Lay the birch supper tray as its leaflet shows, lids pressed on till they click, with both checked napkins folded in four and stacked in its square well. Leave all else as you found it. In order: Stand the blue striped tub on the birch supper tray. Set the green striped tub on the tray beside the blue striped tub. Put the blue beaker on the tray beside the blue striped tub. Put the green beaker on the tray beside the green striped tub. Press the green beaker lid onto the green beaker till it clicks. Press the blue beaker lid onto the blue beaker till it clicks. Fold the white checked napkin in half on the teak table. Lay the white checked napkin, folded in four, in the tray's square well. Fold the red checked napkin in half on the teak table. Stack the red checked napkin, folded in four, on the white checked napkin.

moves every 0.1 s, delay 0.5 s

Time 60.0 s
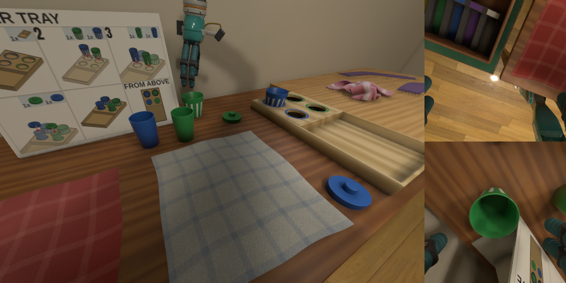C538 R490533370487599501490500401102t500440645i512559647m488559647e564471337 L400513203500600500572500570126t500575645i512426647m488426647e408444130 E455538

R501512501t500502500i500499500m500499500
R501524502t500507501i500496501m500496501
R500529502t500505500i500496500m500496500
R500527502m500496500
R500525501i500497499m500497499
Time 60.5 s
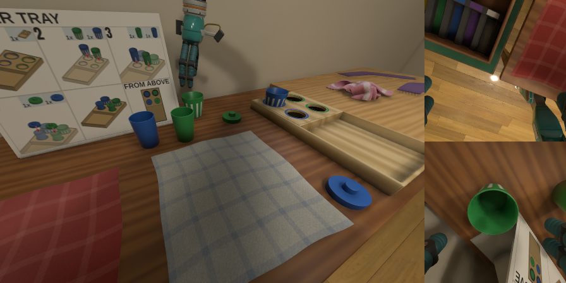C538 R489533370486599501490500400102t500440645i512559647m488559647e564471337 L400513203500600500572500570126t500575645i512426647m488426647e408444130 E455538

R500522500t500501500i500497500m500497500
R500513500t500499500i500500499m500500499
Rt500506500i500495500m500495500
Rt500502500i500499500m500499500
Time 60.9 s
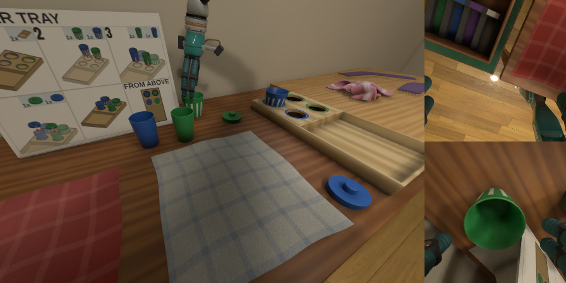C538 R490543371486599501490500401093t500445646i512556647m488555647e564475337 L400513203500600500572500570126t500575645i512426647m488426647e408444129 E455538

Rt500504500i500496500m500496500
Rt500501500i500497500m500497500
Rt500503500i500495500m500495500
Rt500503500i500495500m500495500
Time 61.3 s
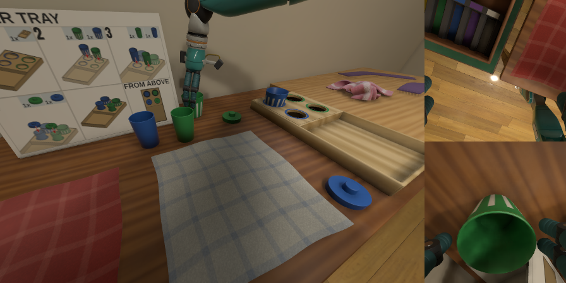C538 R490550371486599501490500400091t500445646i512553647m488553647e563479336 L400513203500600500572500570126t500575645i512426647m488426647e408444129 E455538

Rt500503500i500495500m500495500
Rt500503500i500495500m500495500
Rt500503500i500495500m500495500
Rt500503500i500495500m500495500
Rt500503500i500495500m500495500
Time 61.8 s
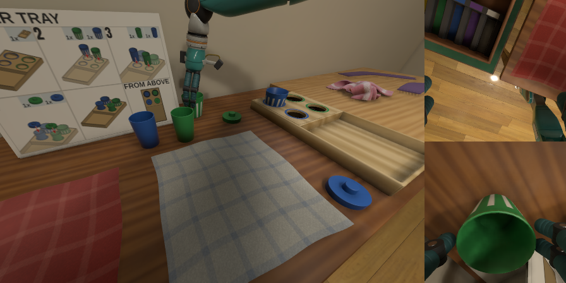C538 R490550371486599501490500400080t500450646i512548647m488547647e563479336 L400513203500600500572500570126t500575645i512426647m488426647e408444130 E455538

Rt500503500i500495500m500495500
Rt500499500i500499500m500499500
Rt500507500i500496500m500495500
Rt500515499i500491499m500491499
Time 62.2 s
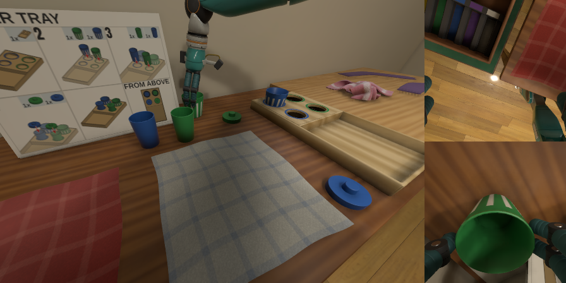C538 R490550371486599501490500400071t500454646i512542647m488542647e563479336 L400513203500600500572500570126t500575645i512426647m488426647e408444130 E455538

Rt500520497i500486498m500486498
hold
Rt500519497i500484497m500484497
hold
Ri500484498
hold
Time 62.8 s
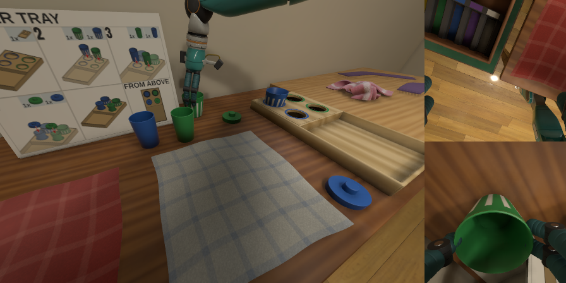C538 R490550371486599501490500400066t500456646i512539647m488539647e563479336 L400513203500600500572500570126t500575645i512426647m488426647e408444130 E455538

hold
R500488500
R503475501
R514467504
R528468508
R540473511e532477497
R546480512
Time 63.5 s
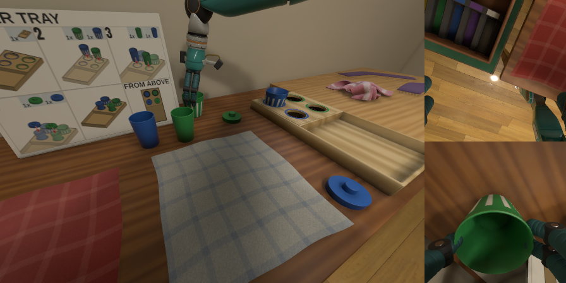C538 R490550371486599501490500400065t500457645i512539646m488538646e563479336 L400513203500600500572500570126t500575645i512426647m488426647e408444130 E455538

R548482513
R548483513
R549483513
R548483513
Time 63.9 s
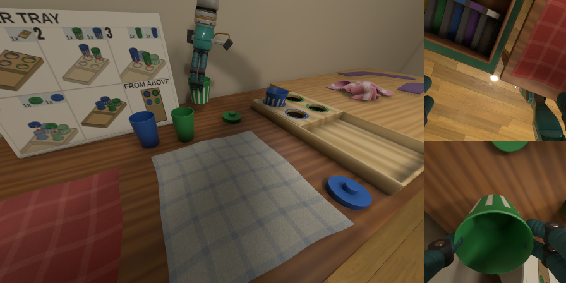C538 R498537374486599502490500401065t500457645i512539646m488538646e569473336 L400513203500600500572500570126t500575645i512426647m488426647e408444130 E455538

R547483513
R545484512500500499500
R536488509
R525491507
